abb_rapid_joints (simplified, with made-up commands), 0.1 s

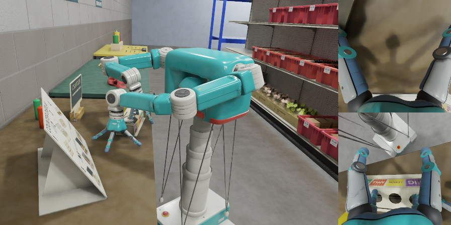R joints 75 42 -69 116 100 -88 93, 311 -96 68, -31 7 -95, 95 -8 -31, 126, tips 0 -73 123, 73 0 123, 0 72 123, -73 0 123. L joints 79 7 -70 60 -112 89 -161, 499 -27 -3, 7 6 -100, -67 74 0, 126, tips 0 105 99, 105 0 99, 0 -104 100, -104 0 100. Torso joints 384. Base. Camera 949 862 523, -60 -72 -35, -78 62 5
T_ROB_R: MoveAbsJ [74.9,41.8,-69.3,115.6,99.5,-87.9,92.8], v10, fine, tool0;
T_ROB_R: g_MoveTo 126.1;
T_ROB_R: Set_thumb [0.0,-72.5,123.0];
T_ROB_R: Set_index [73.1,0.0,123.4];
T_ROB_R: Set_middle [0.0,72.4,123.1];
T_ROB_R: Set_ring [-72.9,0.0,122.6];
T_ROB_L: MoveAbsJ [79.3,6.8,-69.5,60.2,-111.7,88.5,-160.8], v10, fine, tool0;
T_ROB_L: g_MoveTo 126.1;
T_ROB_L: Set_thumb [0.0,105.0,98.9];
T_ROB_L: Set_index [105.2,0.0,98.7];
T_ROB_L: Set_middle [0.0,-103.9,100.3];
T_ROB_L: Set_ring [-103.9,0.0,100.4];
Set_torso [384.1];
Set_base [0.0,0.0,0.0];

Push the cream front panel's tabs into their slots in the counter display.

T_ROB_R: MoveAbsJ [74.4,42.0,-69.2,116.3,99.2,-87.3,92.6], v30, fine, tool0;
T_ROB_R: g_MoveTo 116.9;
T_ROB_R: Set_thumb [0.0,-72.7,123.3];
T_ROB_R: Set_index [73.0,0.0,123.5];
T_ROB_R: Set_middle [0.0,61.8,126.3];
T_ROB_R: Set_ring [-70.8,0.0,123.8];
T_ROB_L: MoveAbsJ [79.6,4.9,-73.0,58.9,-115.4,88.8,-157.6], v150, fine, tool0;
T_ROB_L: Set_thumb [0.0,105.1,98.7];
T_ROB_L: Set_index [79.3,0.0,120.5];
T_ROB_L: Set_middle [0.0,-105.3,98.5];
T_ROB_L: Set_ring [-105.3,0.0,98.5];
